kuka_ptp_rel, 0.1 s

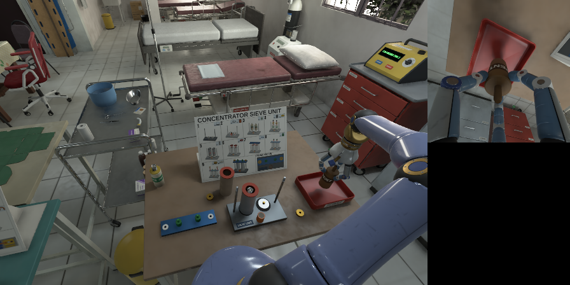R joints 82 54 52 77 -43 70 -21, 394 -440 132, -1 0 -100, 99 -10 -1, 40, tips 0 -30 146, 24 14 146, -24 14 146. Torso joints 581. Base. Camera 21 132 761, 71 -16 -69, -23 -97 0

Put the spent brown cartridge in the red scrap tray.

PTP_REL {A1 -0.04, A2 0.10, A3 -0.07, A4 -0.02, A5 -0.05, A6 -0.08, A7 0.00}
GRIP(25.7)
